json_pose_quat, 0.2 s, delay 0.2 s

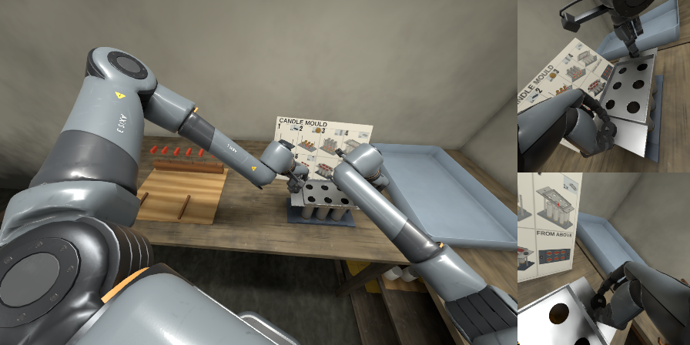R 648 -118 153, -1 -1 -100, 70 -72 0, 11, tips 15 27 123, 25 65 125, 6 44 64, -13 42 58. L 561 107 153, -1 0 -100, -94 34 1, 11, tips 16 -27 124, 25 -65 125, 6 -44 64, -13 -41 57. Base. Head 27 45. Camera 122 37 647, 63 32 -70, 46 -89 0
{"right": {"position": [0.648, -0.118, 0.153], "rotation": [0.005, 0.927, 0.376, -0.006], "gripper": 0.011, "thumb": [0.015, 0.027, 0.123], "index": [0.025, 0.065, 0.125], "middle": [0.006, 0.044, 0.064], "ring": [-0.013, 0.042, 0.058]}, "left": {"position": [0.561, 0.107, 0.153], "rotation": [0.005, 0.575, -0.818, -0.001], "gripper": 0.011, "thumb": [0.016, -0.027, 0.124], "index": [0.025, -0.065, 0.125], "middle": [0.006, -0.044, 0.064], "ring": [-0.013, -0.041, 0.057]}, "base": [0.000, 0.000, 0.000], "head": [0.473, 0.779]}

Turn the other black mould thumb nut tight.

{"right": {"position": [0.650, -0.118, 0.154], "rotation": [0.005, 0.909, 0.416, -0.006], "thumb": [0.015, 0.026, 0.123], "index": [0.025, 0.066, 0.125], "ring": [-0.014, 0.041, 0.058]}, "left": {"position": [0.561, 0.107, 0.154], "rotation": [0.006, 0.590, -0.807, 0.000], "gripper": 0.012, "thumb": [0.016, -0.025, 0.124], "index": [0.025, -0.066, 0.125], "ring": [-0.013, -0.041, 0.058]}}
